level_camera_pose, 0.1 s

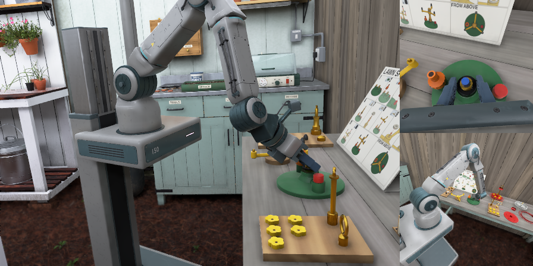R 263 306 795, 72 67 20, 26 0 -96, 36. Base. Camera 365, -2 25 97, 100 7 0
R566577449572567520526500404036 B500500500

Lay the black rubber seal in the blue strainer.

R566577449572567520526500404030
